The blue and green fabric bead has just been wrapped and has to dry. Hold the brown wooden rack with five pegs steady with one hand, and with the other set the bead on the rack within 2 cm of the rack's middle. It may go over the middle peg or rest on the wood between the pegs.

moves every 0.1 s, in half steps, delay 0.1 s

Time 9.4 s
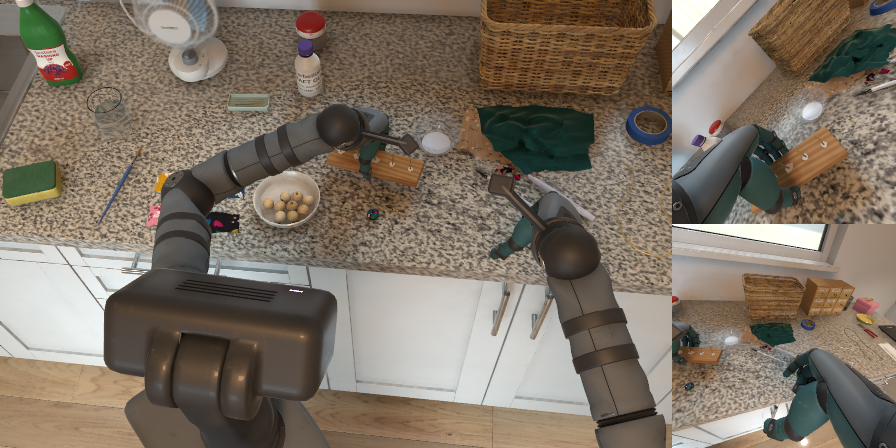C557 R551712385458586529562504579034t515511625i516577625m506544573r490541565l478540559e559682284 L507740436500600500461500408045t515484625i521424626m505423625r488423622l472428609e432713403

R543560559521488522500 L587498437500516500500
R539562559521488522500i499509500m500500501r500500501 L583498436500518498500
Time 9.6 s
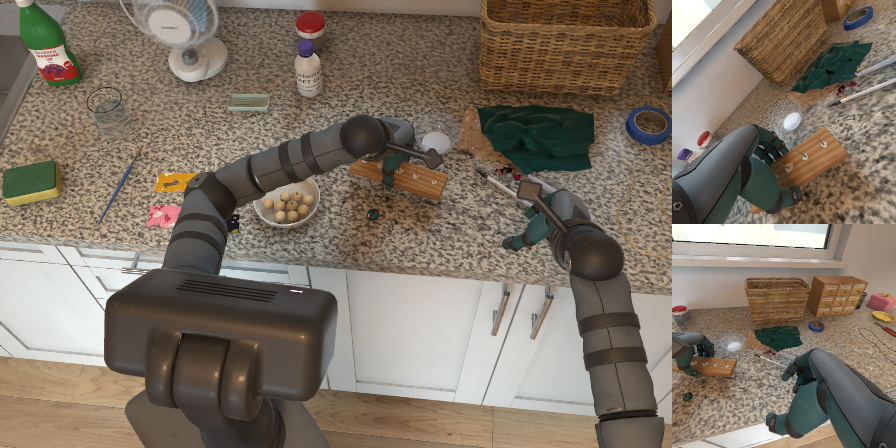C557 R556719392449580533558503582040t515509625i515585626m506544573r490540566l478539560e558690288 L517740430499600500455500411045t515484625i521424626m505423625r488423622l472428609e441715403

R526568556520490518500m500500501 L575504438500516498500
R508574549517492513500 L566512445502514500500
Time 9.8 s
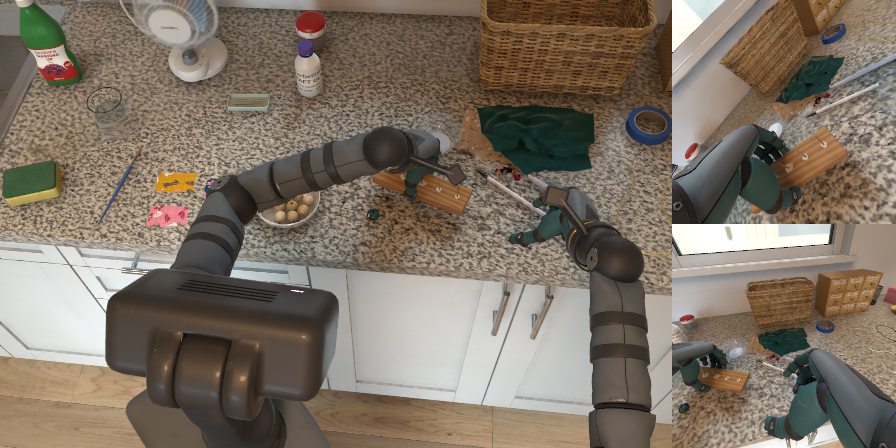C557 R558727398443574536554501584042t515508625i515586625m506544574r490540566l478539560e556698294 L525741423500600500450500414045t515484625i521424626m505423625r488423622l472428609e448716402

R490572539510496508500 L541526463
R477564527505498505500 L517538482500504500500t500490498i499506499m500503499r500501500
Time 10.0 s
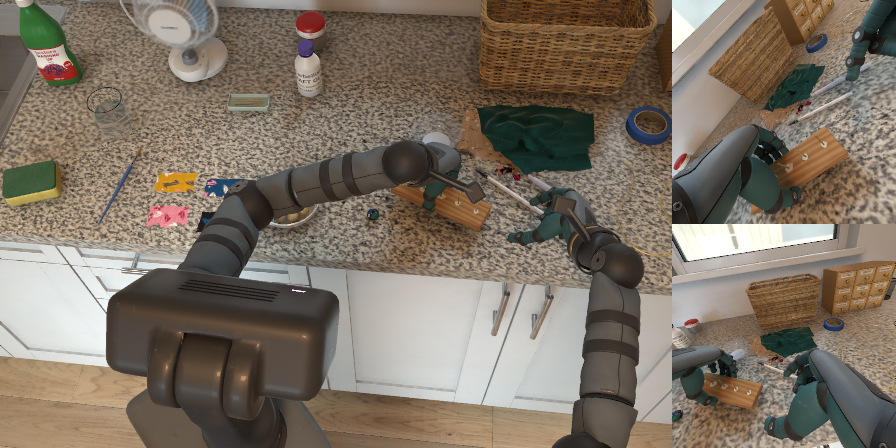C557 R557735403440571537553501585042t515508625i515586625m506544574r490540566l478539560e552704299 L529744420499600501448500415045t515484625i521424626m505423625r488423622l472428609e452718400

R475544517 L503534493t500497500i500502500m500501500
R481528508 L499520496t500501500i500499500m500499500r500499500l500499500
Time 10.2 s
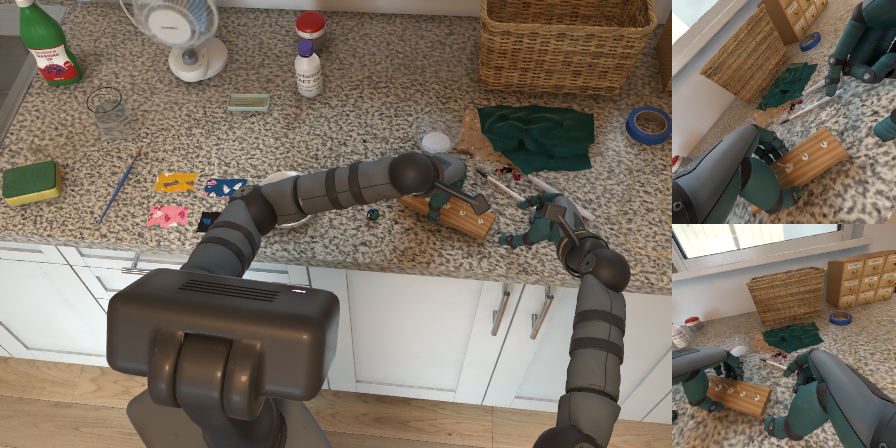C557 R555739405440571537553500585042t515508625i515586625m506544574r490540566l478539560e550707302 L529748420499600500447500415047t515485624i521423626m505423625r488423622l472428609e452720400

R492512500 L499508496t500501500i500498500m500498500r500498500l500498500
Lt500501500i500498500m500498500r500497500l500497500
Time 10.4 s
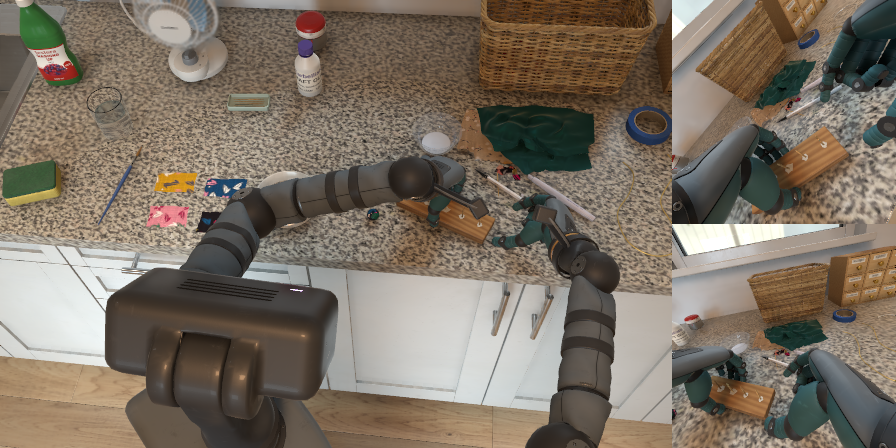C557 R554740405440571537553500585042t515508625i515586625m506544574r490540566l478539560e550708302 L529748420499600500447500415049t515486625i521422626m505422625r488423622l472427609e451720399

Lt500502500i500497500m500497500r500497500l500497500
R497498496 Lt500505500i500494500m500494500r500494500l500493500
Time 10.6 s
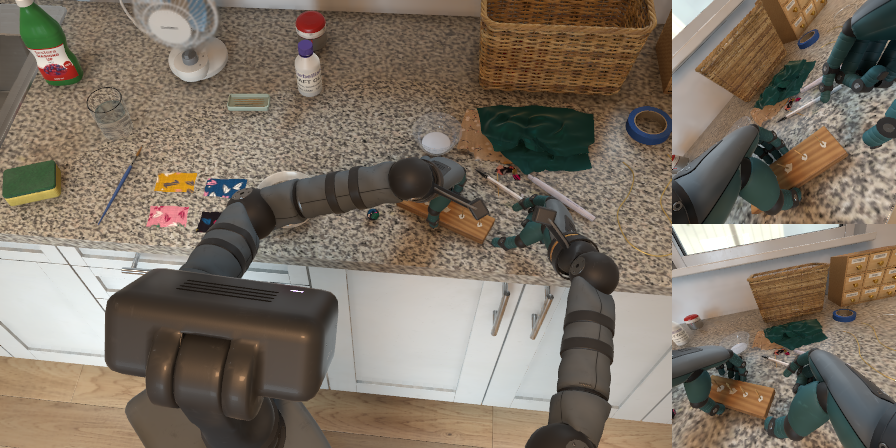C557 R554740405440571537553500585042t515508625i515586625m506544574r490540566l478539560e550708302 L529749420499600500447500415052t515487625i521421626m505420625r488420622l472425609e451720399

Lt500506500i500493500m500494500r500493500l501489500
Lt500504500r500495500
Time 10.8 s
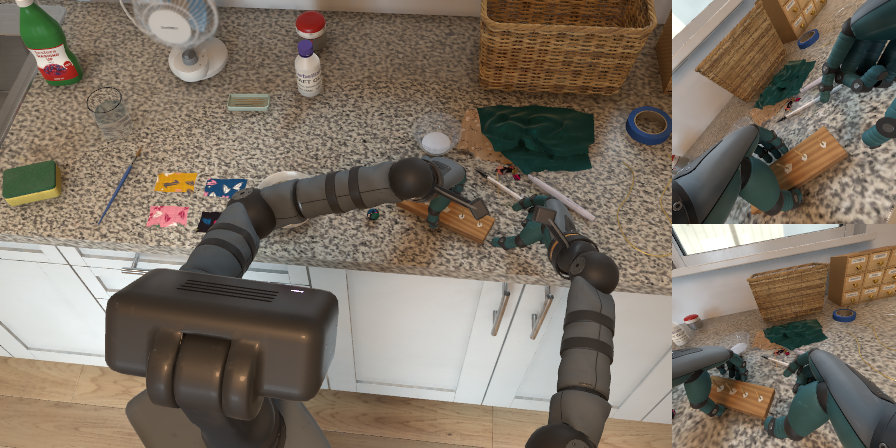C557 R554740405440571537553500585042t515508625i515586625m506544574r490540566l478539560e550708302 L529749420499600500447500415058t515490625i521417626m505417625r488417622l472419609e451720399

R496496493
R496496491 Ll500498500
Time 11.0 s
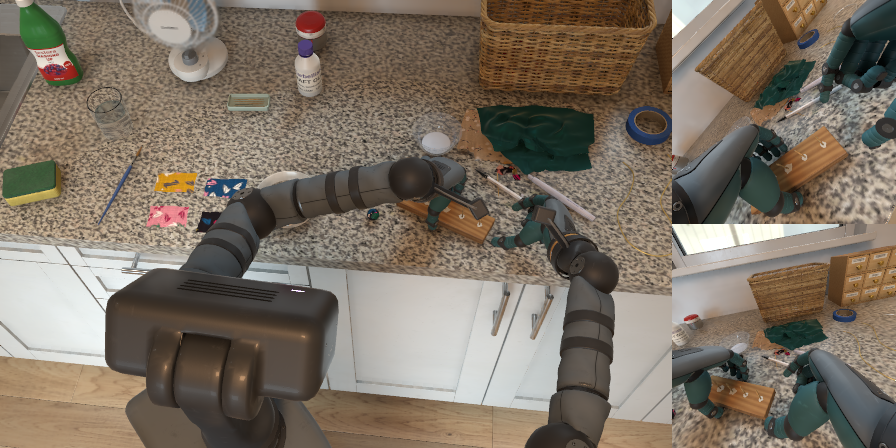C557 R554740405440571537553500585042t515508625i515586625m506544574r490540566l478539560e550708302 L529749420499600500447500415062t515492625i521415626m505415625r488415622l473414609e451720399

Ll500498500
R497498495
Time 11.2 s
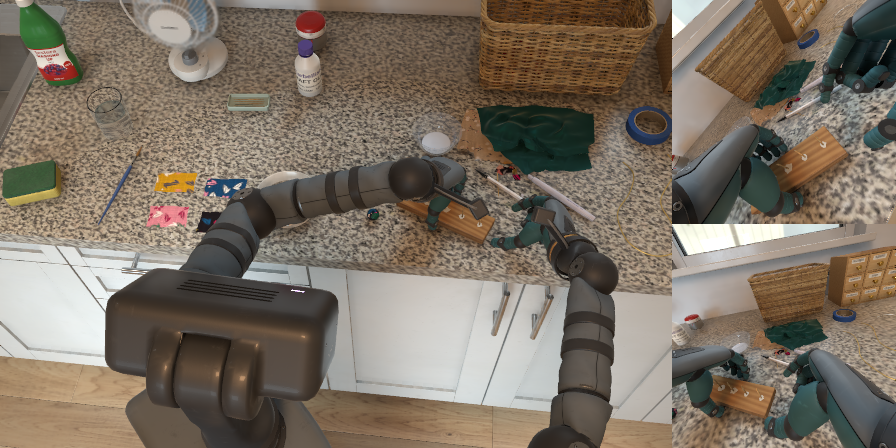C557 R554740405440571537553500585042t515508625i515586625m506544574r490540566l478539560e550708301 L529749420499600500447500415062t515492625i521414626m505415625r488415622l473412609e451720399

Ll500499500
hold
R497500496t499501500i500499500 L500494498
R492506500t500505500i501494500m500500499r500500499l501500499 L500482498
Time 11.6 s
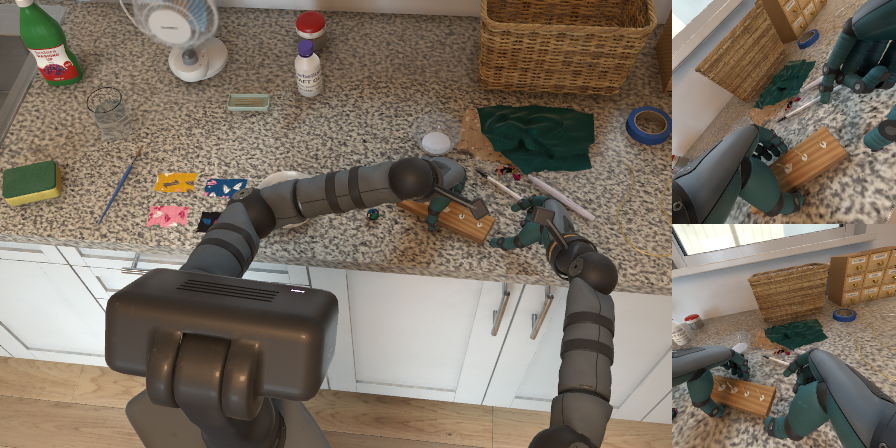C557 R554740405440571537553500585042t515508625i515586625m506544574r490540566l478539560e550708301 L529748420499600500447500415062t515492625i521414626m505415625r488415622l473412609e451720399

R484514503t499500500i500499500m500500501r499500500l501500500 L499464496
R477524507500498500500t500501500m500500501r499500500 L497442495e514472507
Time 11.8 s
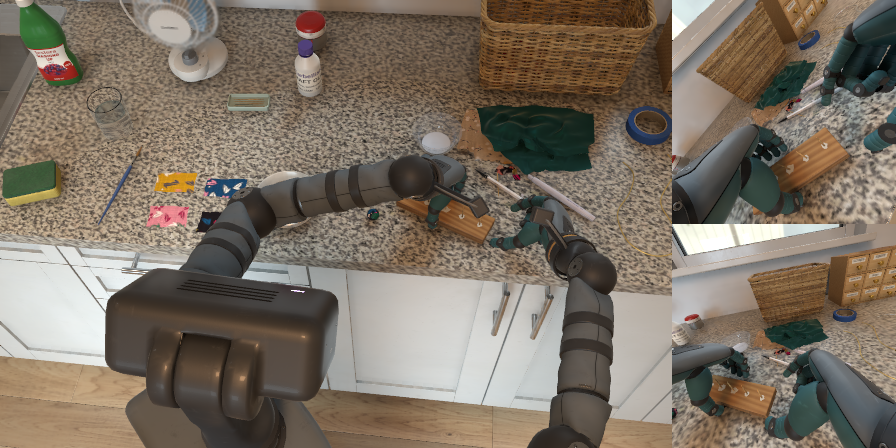C557 R552742405440571537553500585038t515510625i515582625m506544574r490540566l479539559e550709302 L529745420499600500447500415062t515492625i521414626m505415625r488415622l473412609e452719400

R472530512t500499500i500502500m500500501r500500501 L485430495500494500500t500496500i500503500m499504500r500504500l500504500e508466511
R474526512 L448448494500482500500t500491500i500509500m499509500r500509500l500509500
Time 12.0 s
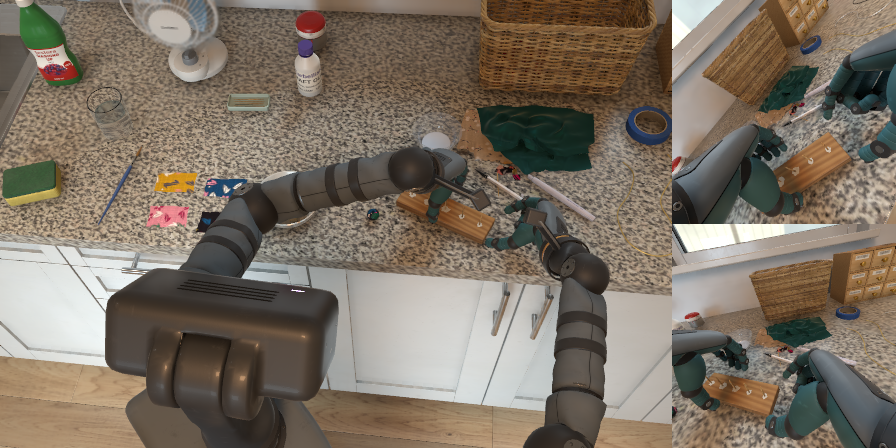C557 R550745407440571537552500585039t515509625i515584625m506543575r490540566l479539560e548710304 L528737420500600500449500414061t515491625i521415626m504416625r488415622l473413609e453715401

R479520506 L417472493500472500500t500489500i500511500m500511500r500511500l500511500
R484512501 L404488491500466500500t500496500i500502500m500501500r500505500l500504500e443498510
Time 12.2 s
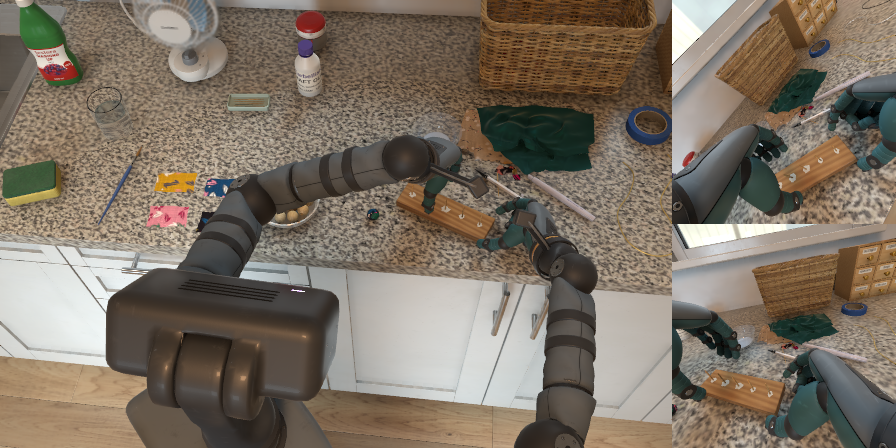C557 R547748409440571536552500585039t515509625i515584625m506543575r490540566l479539560e547711305 L519734419500600500458500409047t515485625i521422626m504423625r488422622l473421609e448714402

R490506500t500503500i500496500 L404500491500466500500t500501500i500501500m500501500e433482512
Rt500509500i500491500 L418518490500470500500t500498500i500503500m500502500r500502500l500502500e433476510
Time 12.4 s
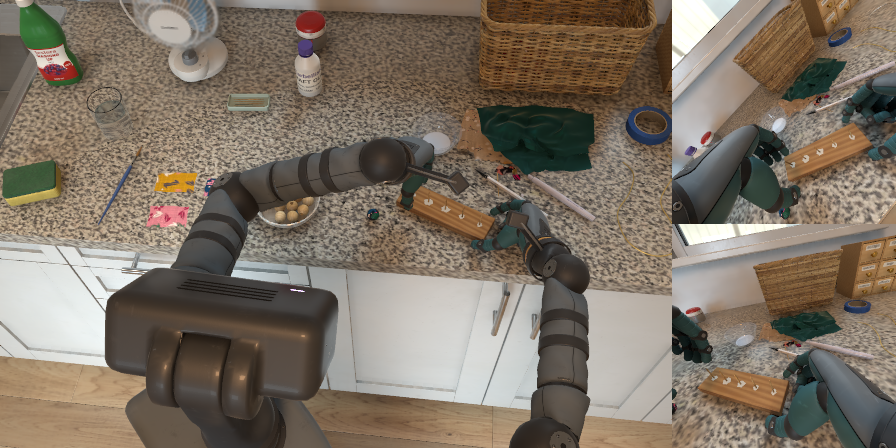C557 R546748409440571537552500585039t515509625i515584625m506543575r490540566l479539560e546712305 L511733419501600501467501406045t515483625i521422626m504423625r488424622l473422609e440713404

Rt500502500i500498500m500500499r500500499 L437530493498478502500t500490498i500508499m500504499e447490503
Rt501512499i501489499m500500498r500500498l500501499 L464534495498488502500t500499500i500502500m500501500r500501500l500499500e471506496
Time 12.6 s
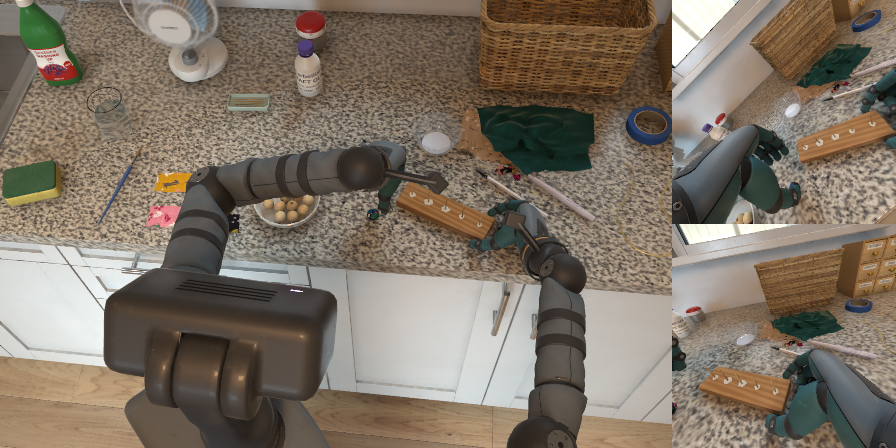C557 R546749409440571537552500585031t515515625i515579626m506544575r490540566l479539560e546712305 L501737418500600501479501402040t515481624i521426626m504425625r488425622l473424609e433711404

Rt502522496i502478496m500500497r500500497l500500497 L487528497t500498500i500502500m500501500r500501500l500501500e487508497
Rt503535490i504466490m500500497r500500497 L497514496500498500500i500499500
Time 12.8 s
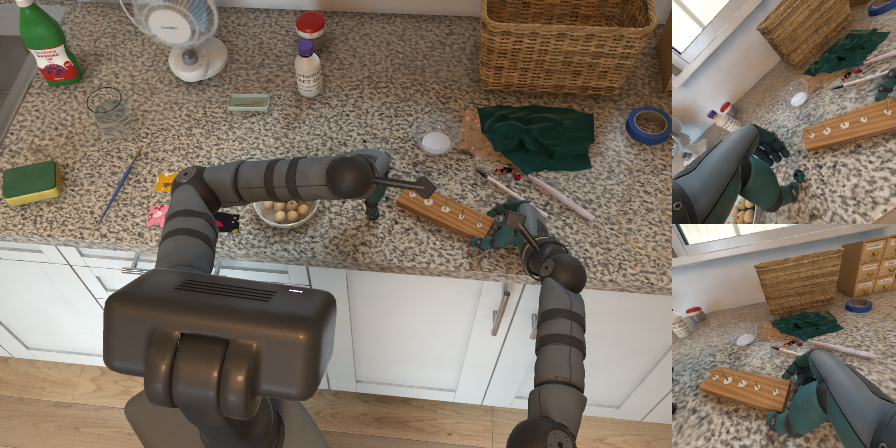C557 R546749409440571537552500585029t515516624i515577625m506544574r490540565l479539559e546712305 L500739418500600500480500402038t515479624i521427625m504426625r488426622l473423609e431712404

Rm500500497r500500497l501500497
Ri504468490m500500497r500500497l501501497
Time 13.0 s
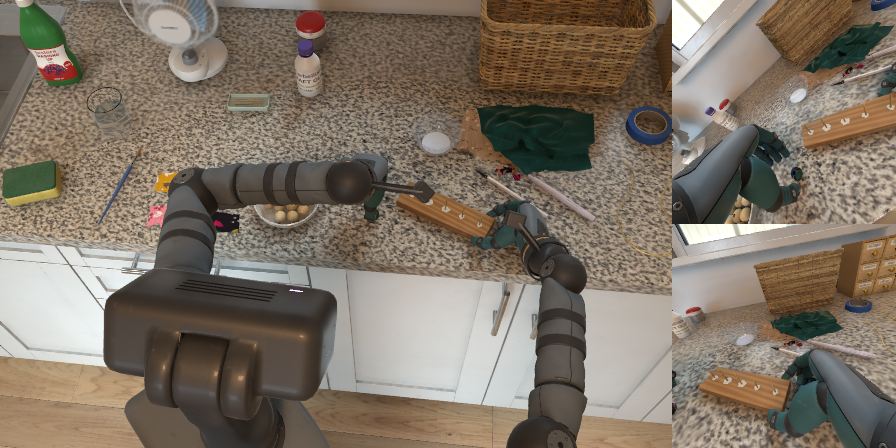C557 R546749409440571537552500585027t515518624i516576625m506544571r490540563l479539557e546712305 L500741418500600500481500402038t515480624i521427625m504426625r488426622l473424609e431712404

Rt502530492i503469491m500500497r500500497
Rt502526494i502473493m500500497r500500497l500500498 L500500498500502500500t500498500i500502500m500503500r500502500l500502500
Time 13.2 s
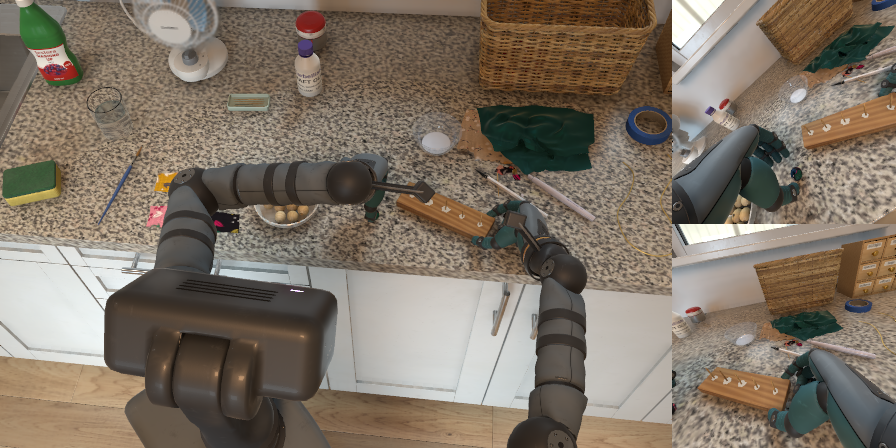C557 R546749409440571537552500585027t515518624i517576625m506544570r490540561l479540555e546712305 L500741418500600500481500402038t515479624i521427625m504426625r488426622l473424609e431712404

Rt502523495i501476494m500500497r500500497l500500498 L500504498500504500500t500496499m500501500
Rt502521495i501479495m500500497l500500498 L499508496500508500500t500499500i500500501r500501500l500500499
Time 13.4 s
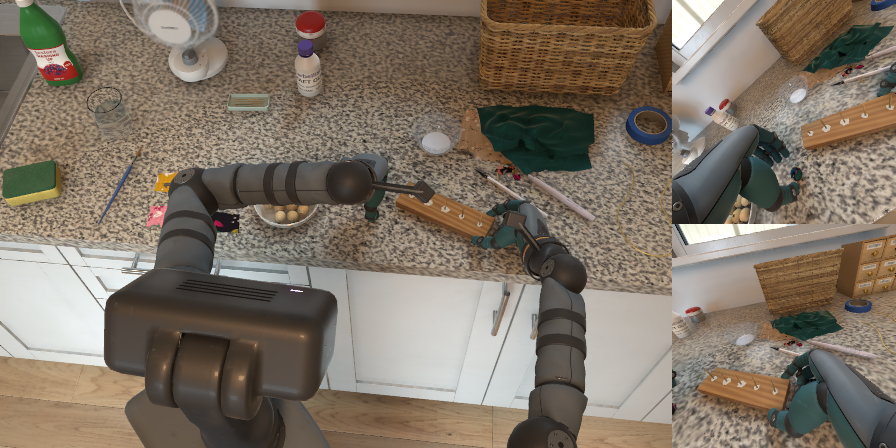C557 R546749409440571537552500585027t515518624i516576625m506544567r490540559l479540554e546712305 L500741418500600500480500402035t515478624i521428625m504428625r488428622l473426609e430712404

Rt502518496i501481496m500500497r500501498l500501498 L499512496500512500500t500498500i500501500m500501500r500501500l500501500
Rt501517497i501483497m500500497 L497514496500514500500t500493499i500504499m500502500
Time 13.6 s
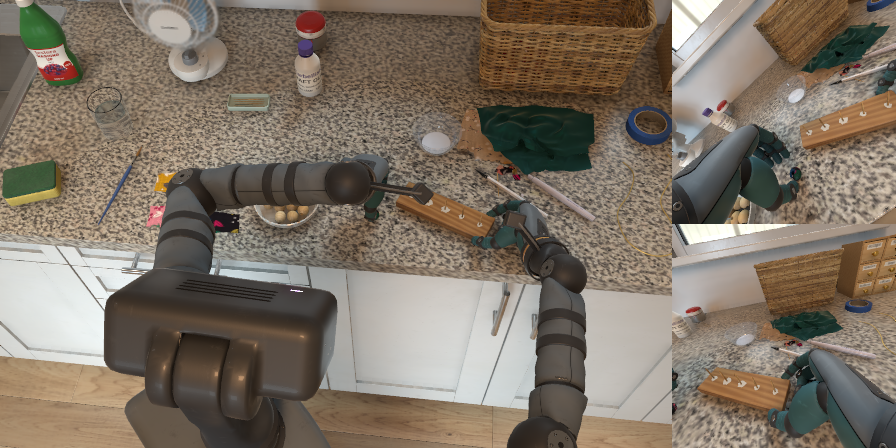C557 R546749409440571537552500585027t515517624i516576625m506544566r490540558l479540553e546712305 L500742418500600500476500403034t515477624i521428626m504428625r488428622l473426609e429712403

Ri501482497m500501498r500501499l500501499 L498514498500514500500t500501500i500502499m500500501
Rt502519496i502481496m500501498r499501499l500501499 L500514498500514500500t500502500m500501500
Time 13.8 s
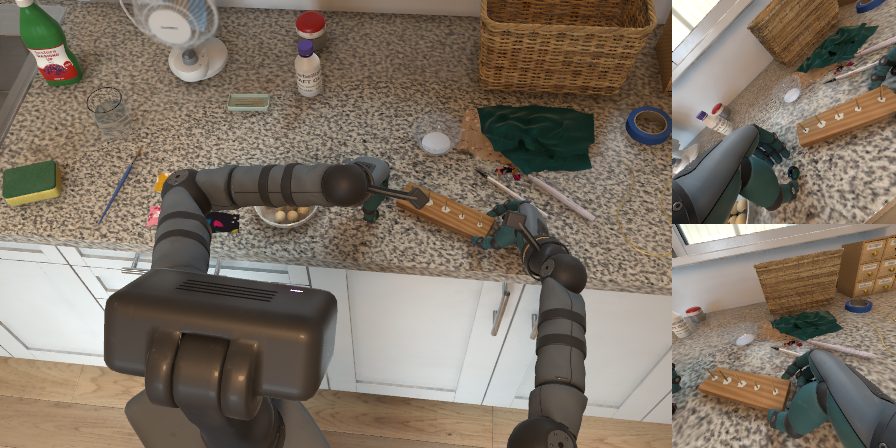C557 R546749409440571537552500585028t515517624i515576625m506544564r490541557l478541552e546712305 L500744418500600500470500405028t515473624i521431625m504429625r488429622l473427609e427712403

Rt502520496i502480496 L500516498500510500500t500504501i500498501
L499516496500506500500t500497501i500502501m500505500r500504500l500504500
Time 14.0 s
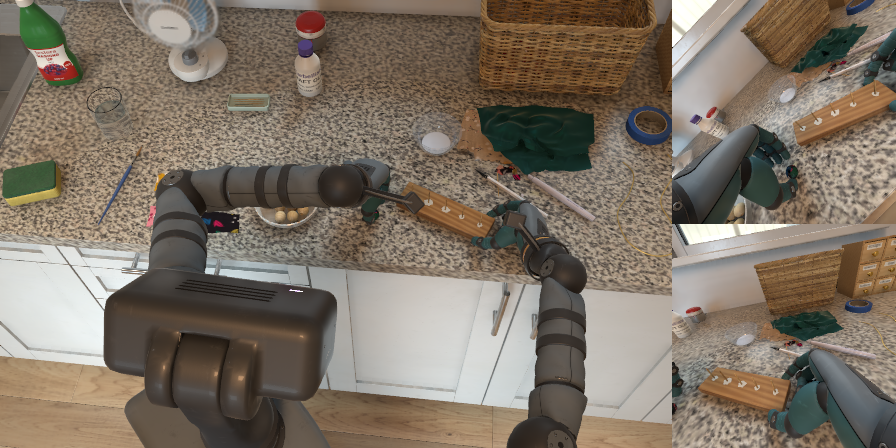C557 R546749409440571537552500585028t515517624i516576625m506545563r490541557l478541551e546712305 L500746418500600500466500406032t515477624i521430625m504429625r488429622l473427609e425712403

Rt502522496i502478495r500501499 L499512496t500490500i500508500m500505500r500509500l500509500
L499508496t500495500i500506500m500505500r500505500l500505500
